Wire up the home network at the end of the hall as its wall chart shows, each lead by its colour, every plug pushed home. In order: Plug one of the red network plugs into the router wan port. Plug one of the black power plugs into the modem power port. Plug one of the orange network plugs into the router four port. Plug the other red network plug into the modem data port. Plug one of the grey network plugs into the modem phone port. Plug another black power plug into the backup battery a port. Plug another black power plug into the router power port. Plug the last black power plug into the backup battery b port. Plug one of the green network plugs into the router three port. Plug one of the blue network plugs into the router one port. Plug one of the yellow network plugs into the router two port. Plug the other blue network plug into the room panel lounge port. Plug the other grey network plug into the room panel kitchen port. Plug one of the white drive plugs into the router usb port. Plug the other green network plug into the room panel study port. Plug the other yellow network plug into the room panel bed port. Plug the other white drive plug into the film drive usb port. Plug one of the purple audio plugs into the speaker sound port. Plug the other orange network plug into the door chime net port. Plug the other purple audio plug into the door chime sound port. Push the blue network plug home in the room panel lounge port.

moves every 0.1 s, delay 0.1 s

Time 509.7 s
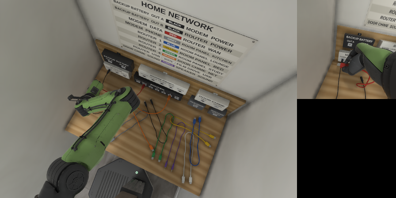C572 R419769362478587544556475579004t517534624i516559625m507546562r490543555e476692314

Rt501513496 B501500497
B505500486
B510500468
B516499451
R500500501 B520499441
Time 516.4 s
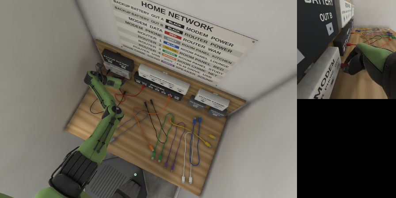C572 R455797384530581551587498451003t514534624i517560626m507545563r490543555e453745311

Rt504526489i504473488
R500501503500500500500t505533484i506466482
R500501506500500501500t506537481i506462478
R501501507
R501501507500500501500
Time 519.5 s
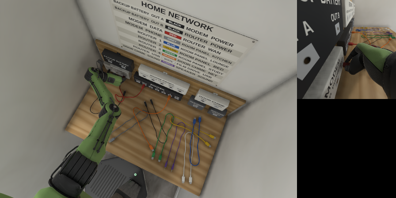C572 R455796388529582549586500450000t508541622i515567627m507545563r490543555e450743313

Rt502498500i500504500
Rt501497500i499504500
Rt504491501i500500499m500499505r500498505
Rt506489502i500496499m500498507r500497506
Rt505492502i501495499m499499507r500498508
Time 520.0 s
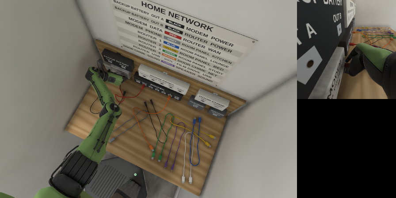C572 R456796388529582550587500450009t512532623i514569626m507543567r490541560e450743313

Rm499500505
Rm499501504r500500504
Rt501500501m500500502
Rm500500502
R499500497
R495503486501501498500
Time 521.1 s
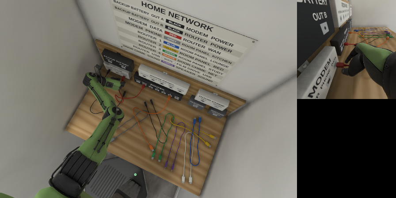C572 R453797381531580551586499449011t515528625i515566626m506544574r490540566e453746309

hold
Rt500506500i500495500
hold
Rt500506500i500494500
Rt500505500i501494500
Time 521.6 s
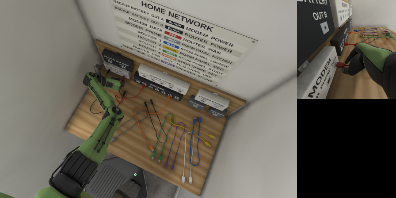C572 R453797381531580551586498449005t515533625i515562626m506544574r490540566e453746310

Rt500505500i501494500
Rt500506500
Rt501510497i502489497m500500499r500500499
Rt502519493i503480493m500500497r500500497
Rt503525490i504474489
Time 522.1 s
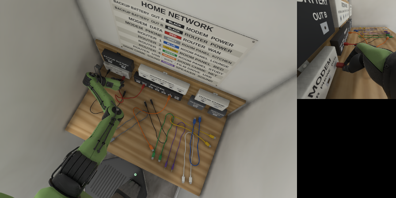C572 R453797381531580550586498449000t514539625i516557626m506544574r490540565e453746309

Rt503521491i504477490m500500497r500500497
Rt503517494i503482493m500500497r500500497
Rt502511496i501488495m500500497
Rt502507498i501491497m500500497r500501498
hold
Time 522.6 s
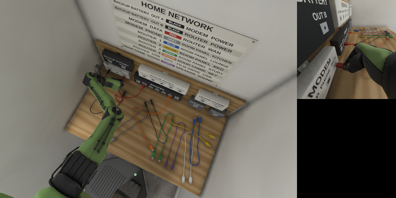C572 R453797381531580550586498449000t514540624i516555626m506544569r490540560e453746310

Rm500500499r500501500
Rm500500501r500500501
Rm500500502r500500502
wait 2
R501501503m500500501r500500501
R501501505
R501501505500500501500
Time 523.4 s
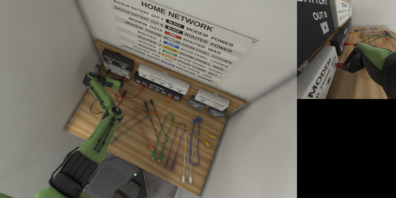C572 R453797381531581550586499449000t513539625i516556626m506544570r490541562e453746310

Rm500500501
hold
R502501504500499500500
hold
R502500505
R502499506
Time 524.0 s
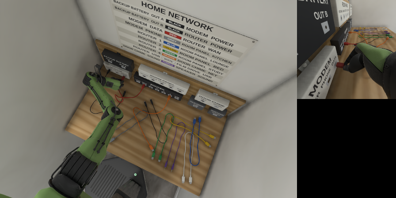C572 R453797381531581550586499449000t513540624i516556626m506544571r490541562e452746310

R502498508
R503499509
R504500509500500501500
R504501508
hold
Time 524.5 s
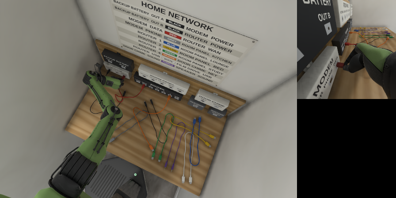C572 R453797383531581549586499449000t513540624i516557626m506544571r490541562e451745311

hold
R502501505500499500500
Rt502504498i501492497m500500501r500500501
R502501504500500500500t502494500i500502499m500500502r500499503
Rt502488500i499507499m500500502r500499503
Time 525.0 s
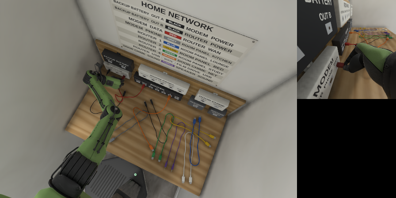C572 R453797383531582549586498449000t513541624i516557626m506544571r490541563e451745311

R502501504t502488500i499508499m500500502
Rt501491501i499508500r500500501
Rt500497500i499507500m500500501
R501499500
R497494496501499499500i500499500
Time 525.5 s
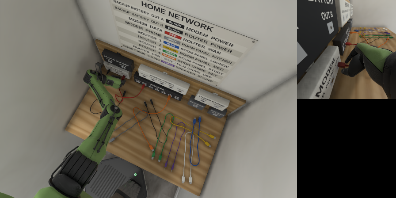C572 R454797384531582549586499449013t515528624i515567625m506544574r490540566e451745311

R494488492502498498500
R493484487505494497500
R493483484508488497500
R491482479508480497500
R488481477506473497500
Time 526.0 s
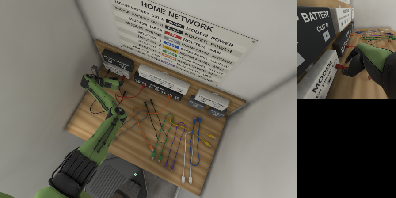C572 R451791379529577557590499457012t515528624i515566625m506544574r490540566e460745308

R483485480502470498500
R477490484498469498500
R476494485495470497500
R478497484494470495500
R481498482493470493500
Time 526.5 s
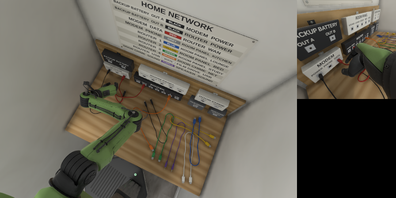C572 R439784369495576565599494514012t515528624i515566625m506544574r490540566e482737302

R483499480493472491500
R486501480493475491500
R489502483494480492500
R494501490496488495500
R497501496
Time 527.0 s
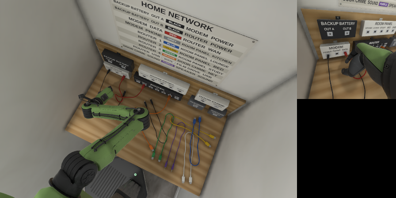C572 R432784359481585550581485557012t515528624i515566625m506544574r490540566e489728303

hold
hold
hold
hold
R500498500
R500492500e500492501
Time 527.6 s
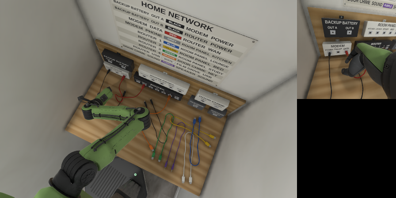C572 R431784358481585549580485558012t515528624i515566625m506544574r490540566e489728303

R500483500e500483500
R500476500e500476501
R501472500e500474502
R501470500e500473503
R501473500e500475502
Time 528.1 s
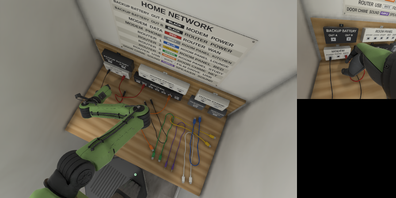C572 R431771358481585550580484557012t515528624i515566625m506544574r490540566e489717304

R501476500e500477500
R500479500e500478499
R500484500e500482498
hold
R501498500
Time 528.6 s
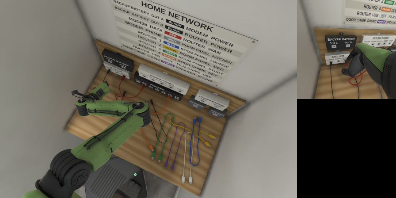C572 R431762358481585549580485558012t515528624i515566625m506544574r490540566e489707303

R500500500
hold
hold
R495507494497495501500
R491516488494489501500
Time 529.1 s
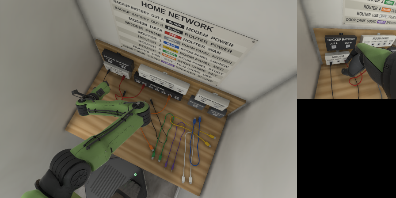C572 R431763358480585549580485558012t515528624i515566625m506544574r490540566e489707303

R488525482491483501500
R486531477489478501500
R485535472488474502500
R486535467488472503500
R488534464488471504500
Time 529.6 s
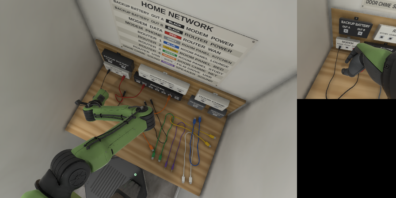C572 R424778346465591522553500585012t515528624i515566625m506544574r490540566e493707299

R491532462489471505500
R495529461490471507500
R498526460492470508500
R503521461494470509500
R509517462495470510500
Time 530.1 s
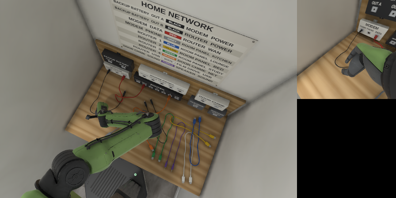C572 R420793325453587484501518598012t515528624i515566625m506544574r490540566e500706291

R515513465497471512500
R520509469499472513500
R525504474501475514500
R529500478502478513500
R532498480504480512500
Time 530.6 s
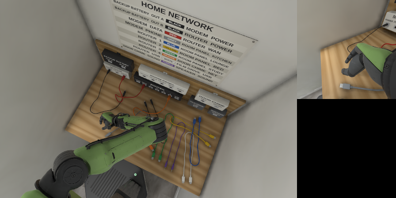C572 R431798306450575457447513584012t515528624i515566625m506544574r490540566e506702285

R531498482507483510500
R518506486508491502500
R504515490509500493500
R495516493508504491500
R495513495506504493500
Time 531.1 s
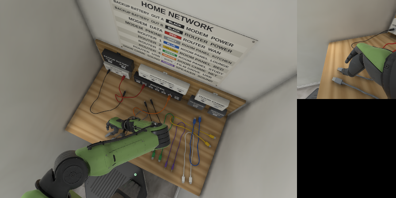C572 R439803300455581462437502577012t515528624i515566625m506544574r490540566e508704278

R497507498503502496500
hold
hold
R500500500
R500501499500500499500
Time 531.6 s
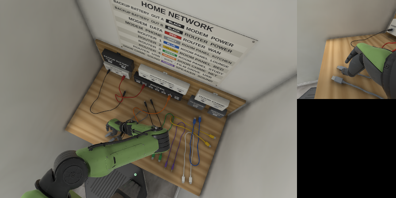C572 R438805299458583465438502579012t515528624i515566625m506544574r490540566e508705276

R499506498502502497500
R497511496504503496500
R497512497504503496500
R498510498503503497500
R498508498502502498500
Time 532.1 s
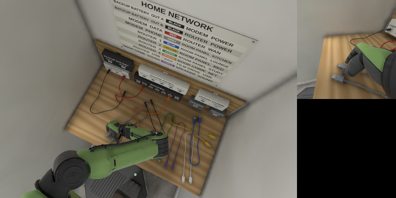C572 R438810298461587471442501581012t515528624i515566625m506544574r490540566e507710270

R498505499502501499500
R499503500
R500501500
Rt500501500i500498500
Rt501510498i502490498m500500498r500500499
Rt501520494i503480493m500500497r500500497
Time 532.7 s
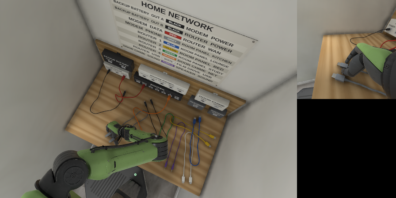C572 R437811298462588473443500582011t515529624i515565625m506544574r490540566e507711268

Rt503527490i505474489m500500497
Rt502517494i503484494m500500497r500500497
Rt501508498i502492498m500500497r500500497
Ri501492498m500500497
Ri501491497m500500497r500500497
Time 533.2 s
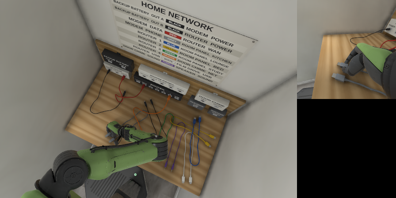C572 R437811298462588473443500582003t516534623i517560624m507544569r490540561e507711268

R500498500t501511497i501489497m500500497
R501493501498498501500m500500497r500501497
R502486502496497503500
R503479504493495507500i502489496m500500497r500501498
R502476507491494508500
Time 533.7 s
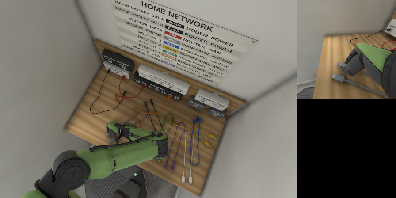C572 R438808298461587470441501580003t516534624i516560625m507544565r490541557e508708272

R494479514491498503500t501513496i502487495m500501498r500501499
R483483520493503495500t501511497i501490497r500502499
R477488522497507490500
R477491522501510487500
R479490521503511487500
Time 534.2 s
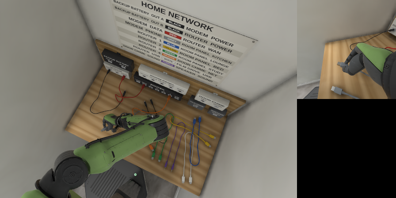C572 R431798307462583460443513581001t515536623i516559625m507545562r490543556e504697291

R482487522505512487500t501512496i502487495
R483484525508514487500
R485479529510517487500t502515495i503484494
R488473535513519487500t502518493i503481492
R492469541516521488500t503521492i504478491
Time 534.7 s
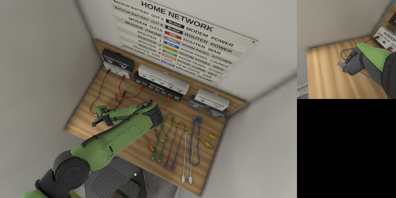C572 R423789322475595479470513595002t515535624i516559625m507545562r490543555e498693302

R497469544517521490500t503524490i505476489
R500470544517520492500t503526488i505473487
R503476541514518494500
R504482535511515495500
R503489522506509497500
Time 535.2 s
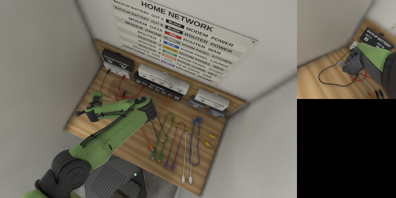C572 R422776343487599511502489599002t515535624i516559625m507545562r490543555e494696305

hold
Rt503523491i503476489
R500499501t503515495i502484494
R500500501500500500500t502511497i500488496
R500503500
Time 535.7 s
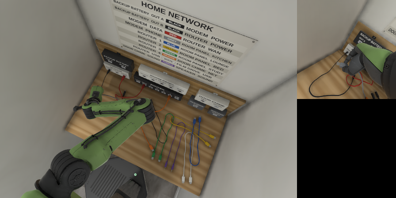C572 R423773348491598517510483598003t515535624i518560625m507545562r490543555e492699305

R500510500e500511499
R500518500e500518500
R500523499e500524500
R500523499e500524500
R499519500e500518502
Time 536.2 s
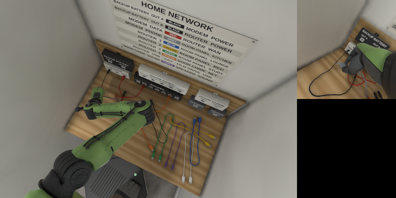C572 R423781348491598517510484598004t516534624i516560625m507545562r490543555e492709304

R500511500e500510502
R500503499e500503501
hold
hold
hold
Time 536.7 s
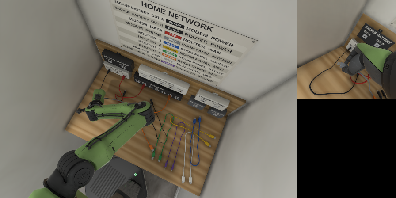C572 R423785348491598517510483598004t516534624i516560625m507545562r490543555e492711305

R502500505501506501500
R505499510502513502500
R508498515503520503500
R509498518504525504500
R510501521504528506500
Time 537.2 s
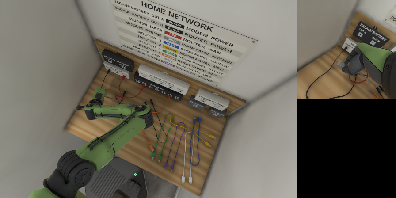C572 R426785353492597523532481593004t516534624i516560625m507545562r490543555e490721301

R510502522504530508500
R510503522505530509500
R509504521505530510500t501514495i502487495
R509506520505530510500t502517494i503484494
R508506518505530510500t502520493i503481493
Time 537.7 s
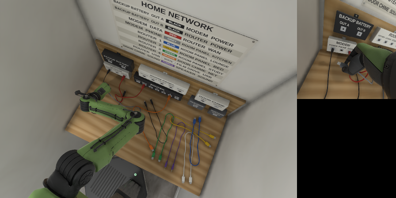C572 R430787364492594533574484565003t516534624i516560625m507545562r490543555e481732299

R508507516506530510500t503522491i504478491
R507507515506530509500t503525490i505476489
R507507513506530509500t503527488i505473487
R505508511506530508500t503524490i505476489
R504509508506530508500t503527488i505473487
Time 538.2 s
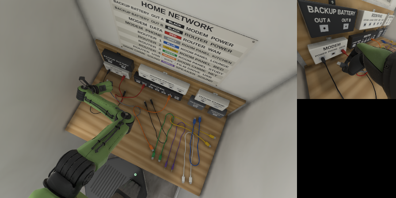C572 R434791373497589546599496514003t516535624i516559625m507545562r490543555e466740301

R504508507507530507500t502520493i504480492
R504509507507528506500t502516495i503484494
R505510509505525505500t502511497i501488496
R507509514503516503500
R509508518500507502500t503514495i501487495
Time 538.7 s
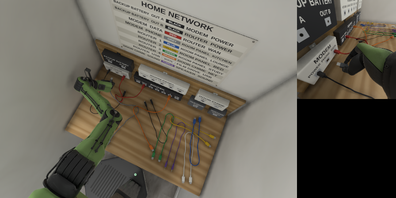C572 R437796379514584553591510460004t515534624i517560625m507545562r490543555e448741306

R509507517t503517494i502484494
R507505512t503520492i503481492
R504502506500499500500t503518493i503483493
R501500502t502512496i501488496
R500499500500500500500
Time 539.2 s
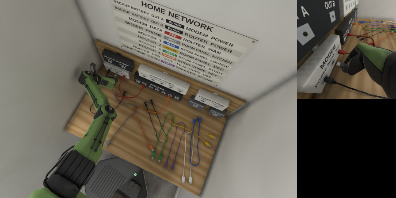C572 R441799385514584552590511458003t516535624i517560625m507545562r490543555e445739309

hold
R500500500
hold
hold
R501499505499501500500
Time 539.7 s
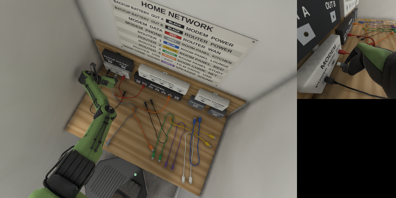C572 R441799385514584552590511458003t516534624i516560625m507545562r490543555e445739309

R503498510498501501500
R503498510499501501500
R502499506
R502499504
R502499504
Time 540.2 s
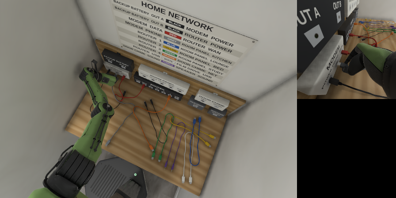C572 R442799389513585550589512456003t516534624i516560625m507545562r490543555e442736312

R502499503500500500500
R501500502t504513496i502486495
Rt505516495i503483494
Rt505519493i504480492
R501500502500500500500t505522492i504478491
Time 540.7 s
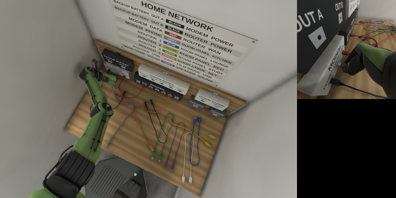C572 R442798389513586550589512456003t515534624i516560625m507545562r490543555e441735312

Rt505523491i504476490
Rt505526489i504474488
Rt506527488i506473487
Rt507533483i507467482
R502497504t507535482i507466481
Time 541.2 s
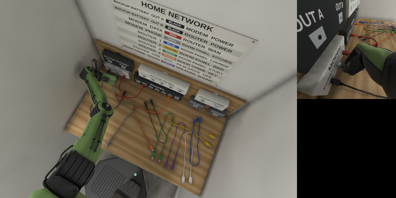C572 R442798389513586550589512456002t515535624i516560625m507545562r490543555e441735312

R503496506
R503497508
R503498509500500501500
hold
Rt506534482
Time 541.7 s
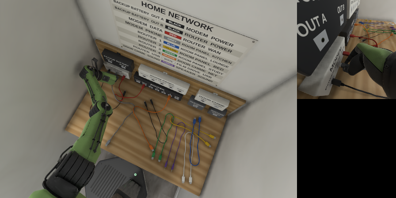C572 R442797390513586549589512456001t513536623i516560625m507545562r490543555e440734314

hold
R503501507
R503501508
R503500510501499501500
R504499511
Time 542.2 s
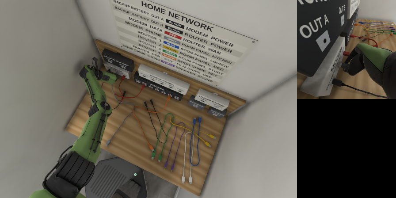C572 R443797390513586549589512456001t511537623i515561625m507545562r490543555e440733314

hold
R503500509
hold
hold
R499500508501499501500
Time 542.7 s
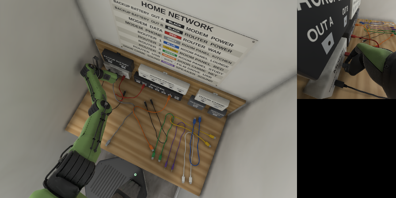C572 R444796392513586549589512456000t508538622i516561625m507545562r490543555e440733315

R498500510500498502500
R497500511
R498500511501498502500
R498500511
hold
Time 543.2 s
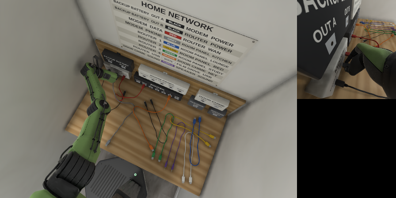C572 R443796392511587548589513456000t508539622i515563626m507545562r490543555e438732316

Rt511530485i508462480
hold
hold
R500499507502499500500
R501497505502499499500t509523490i506469487
Rt503508497i502489497
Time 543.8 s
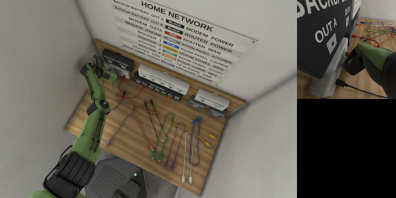C572 R443796393512587548589512456000t508540622i515563626m507545562r490543555e439732315

R501498506t500500499i500501500
R501498505t501498500i500502500
Rt501497500i500502500
Rt501497500i500502499
hold
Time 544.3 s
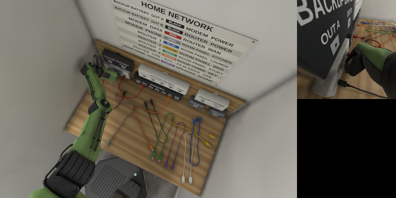C572 R444795394511586549589513457004t508537621i515567626m507545562r490543555e439732315

Ri500501500
Rt503495502i500498501m500499505r500498504
Rt505494502i500497500m500499506r500499505
Rt505495502r500499505
Rr500499505
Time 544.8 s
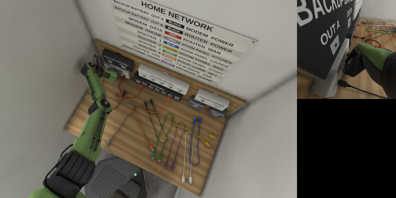C572 R444795394511586549589513457009t512531623i515566626m507544567r490542560e439732315

Rt502499501m500500502r500499504
Rr500499503
Rm499500502
R499499500m499500502
Ri500498500m500500502
Rm500500502
Rm500500502
